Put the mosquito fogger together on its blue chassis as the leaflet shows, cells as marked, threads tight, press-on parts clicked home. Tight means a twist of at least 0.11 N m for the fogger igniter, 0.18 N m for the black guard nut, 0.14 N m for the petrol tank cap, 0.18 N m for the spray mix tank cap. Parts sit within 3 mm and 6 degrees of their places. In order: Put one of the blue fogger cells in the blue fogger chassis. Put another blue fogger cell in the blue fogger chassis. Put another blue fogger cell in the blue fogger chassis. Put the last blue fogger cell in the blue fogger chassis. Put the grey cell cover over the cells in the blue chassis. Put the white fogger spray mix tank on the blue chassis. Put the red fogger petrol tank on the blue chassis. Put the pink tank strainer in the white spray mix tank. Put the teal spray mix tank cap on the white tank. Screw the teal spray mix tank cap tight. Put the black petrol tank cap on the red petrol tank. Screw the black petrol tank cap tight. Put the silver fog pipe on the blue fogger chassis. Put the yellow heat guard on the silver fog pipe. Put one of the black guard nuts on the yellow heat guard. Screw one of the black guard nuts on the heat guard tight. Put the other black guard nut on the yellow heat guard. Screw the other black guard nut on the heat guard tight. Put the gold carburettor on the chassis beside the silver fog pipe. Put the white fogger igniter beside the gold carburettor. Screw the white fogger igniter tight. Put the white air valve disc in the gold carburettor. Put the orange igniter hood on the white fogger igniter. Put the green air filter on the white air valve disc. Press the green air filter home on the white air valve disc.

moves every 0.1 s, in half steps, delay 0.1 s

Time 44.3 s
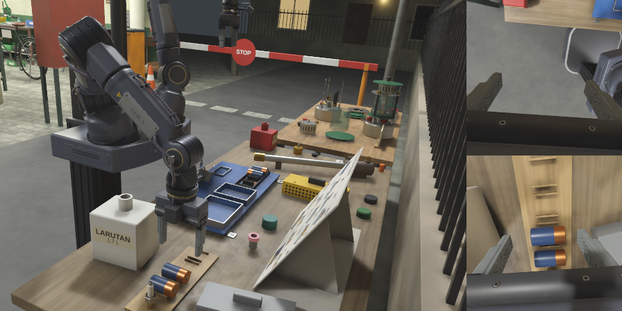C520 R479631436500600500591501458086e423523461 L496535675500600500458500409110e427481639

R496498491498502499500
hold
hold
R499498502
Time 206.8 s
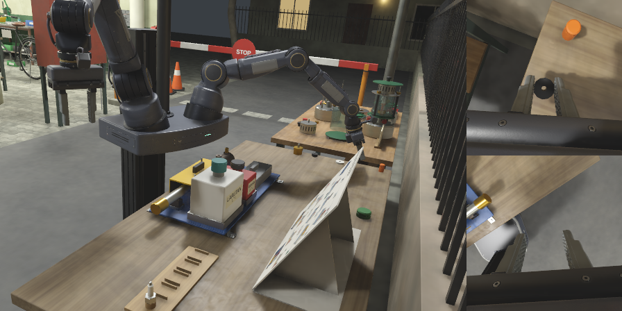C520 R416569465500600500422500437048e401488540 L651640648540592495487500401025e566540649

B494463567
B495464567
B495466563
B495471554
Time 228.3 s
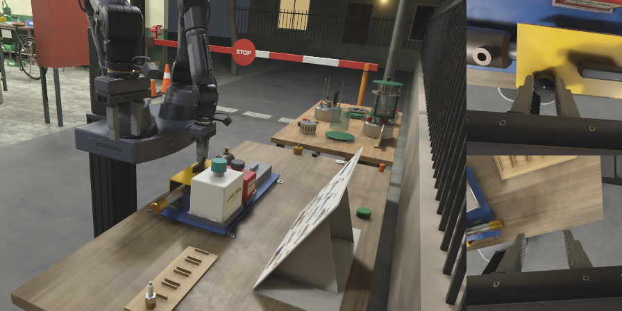C520 R447569448500600500444500417048e412488515 L481625564500600500452500412026e467496596

L498500508502612501500
L498500508502616501500
L498500508502614501500
L500500509502612501500e539506511
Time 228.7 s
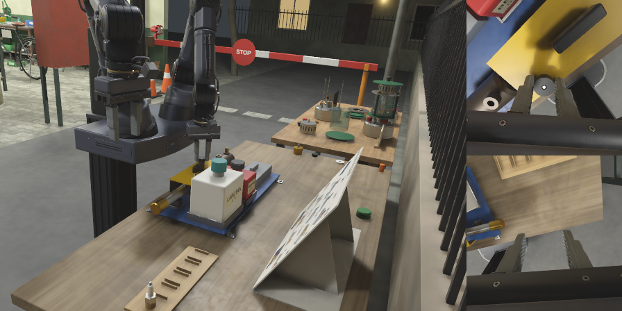C520 R447569448500600500444500417048e412488515 L481625564500600499405500468026e477496599

L500500509502616501500e542508511
L500500509501616498500e545510512
L501500507501614498500e547512513
L501500507503614499500
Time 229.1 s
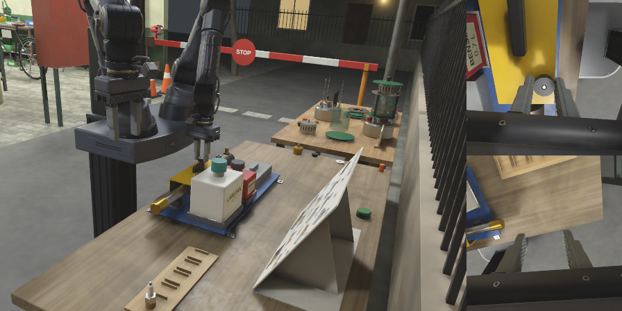C520 R447569448500600500444500417048e412488515 L481625564500600499418500558026e486497602

L503500508501614498500
L503500508500614500500
L503500506500614500500
L502500505501612498500
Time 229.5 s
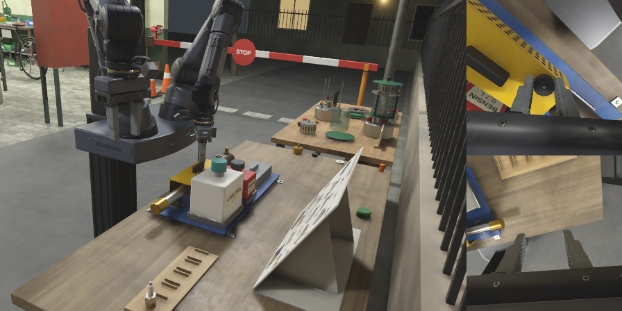C520 R447569448500600500444500417048e412488515 L481625564499600500490500599026e496501605

L502500505501614498500
L503500504501614498500e536522510
L503500504500614500500
L503500504500612500500
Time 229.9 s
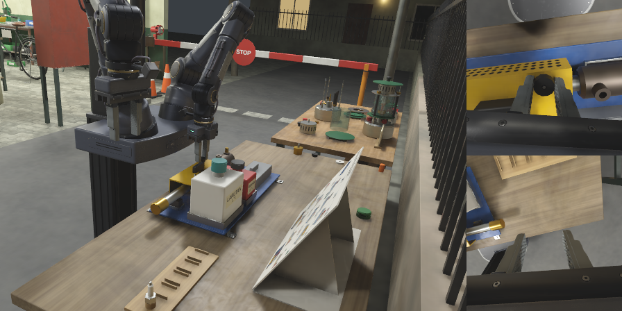C520 R447569448500600500444500417048e412488515 L481625565500600500568500574026e505505608

L501500503500612500500
L501500503500616500500
L501500503500608500500
L501500503500568500500
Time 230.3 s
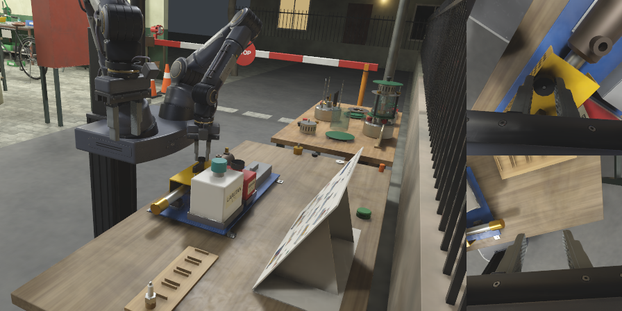C520 R447569448500600500444500417048e412488515 L481625565500600500600500500026e513511611

hold
hold
hold
L499500502500500500515
hold
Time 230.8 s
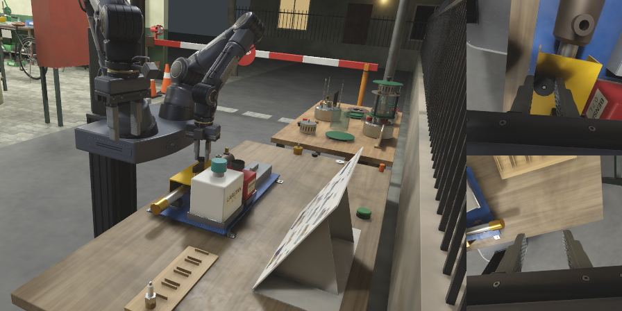C520 R447569448500600500444500417048e412488515 L481625565500600500595500470026e515513611

hold
hold
L498498504
hold
L498498504500474500500
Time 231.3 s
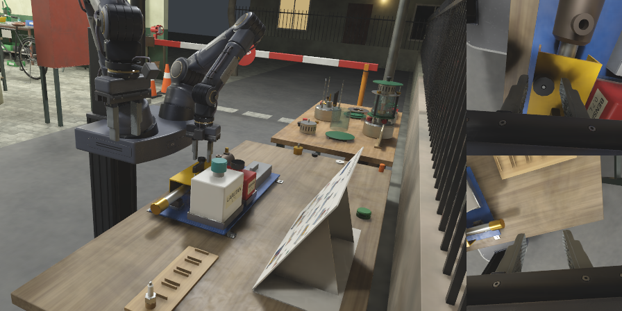C520 R447569448500600500444500417048e412488515 L481625565500600501595500470041e515513611

L498500504500428500500
L499500502498398499500
L499498502498384499500
L499498502500384500500
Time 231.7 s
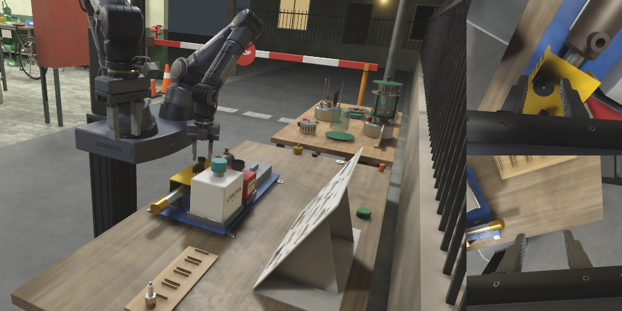C520 R447569448500600500444500417048e412488515 L481625565500600500599500513041e512510610

L498498504500384500500
L499498502500386500500
L499498502500384500500e455474483
L501500503500382500500
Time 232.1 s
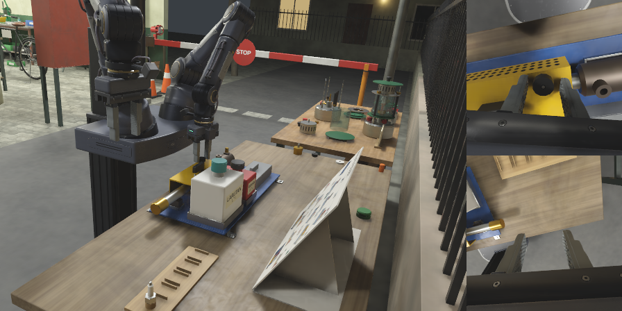C520 R447569448500600500444500417048e412488515 L481625565500600500564500577041e504505608

L499498502500382500500
L498498504500384500500
L499500502500386500500
L501500503500386500500
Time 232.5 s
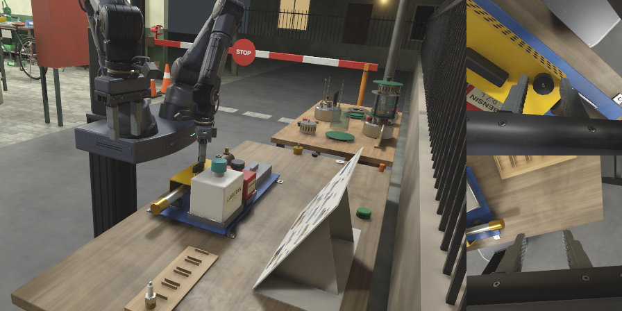C520 R447569448500600500444500417048e412488515 L481625565500600500473500596041e494500605

L499498502500384500500
L498498504500386500500
L498500504502384501500
L499500502502386501500
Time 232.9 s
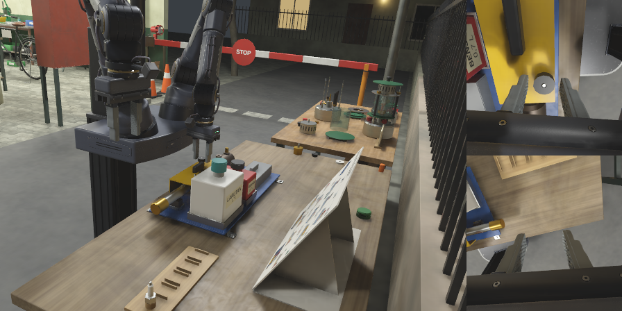C520 R447569448500600500444500417048e412488515 L481625565500600500415500553041e485497602

L499498502501386498500
L498498504501386498500
L498500504500386500500
L501500503500386500500
